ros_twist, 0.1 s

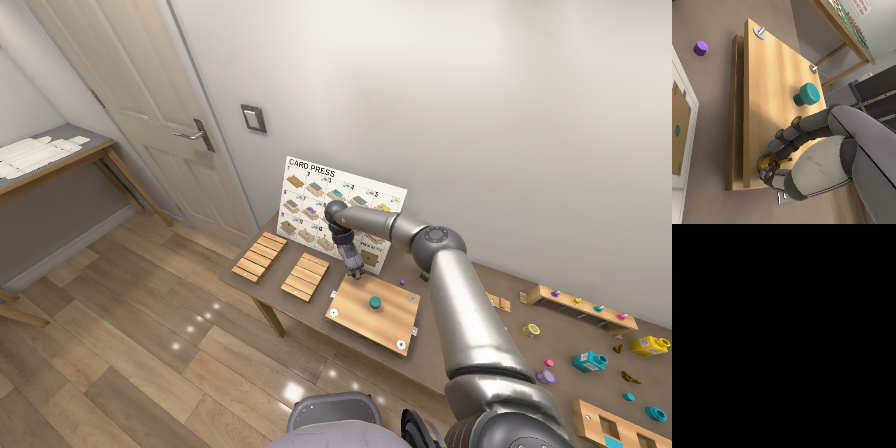R 476 -93 869, 1 0 -100, -94 -35 -1, 14, tips 11 26 104, 20 52 105, 6 54 105, -8 35 51. Base. Head -5 49. Camera 129 -8 1492, 66 -6 -75, -9 -100 0

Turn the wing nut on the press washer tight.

twist: {linear: {x: -0.008, y: -0.005, z: -0.001}, angular: {x: 0.00, y: -0.02, z: -2.18}}
gripper: {position: 0.013}
thumb: {thumb_x: 0.000, thumb_y: 0.000, thumb_z: 0.000}
index: {index_x: 0.000, index_y: 0.000, index_z: 0.000}
middle: {middle_x: -0.009, middle_y: 0.012, middle_z: 0.002}
ring: {ring_x: 0.000, ring_y: 0.000, ring_z: 0.000}
cmd_vel: {linear: {x: 0.000, y: 0.000}, angular: {z: 0.00}}
head: {pan: 0.00, tilt: 0.00}
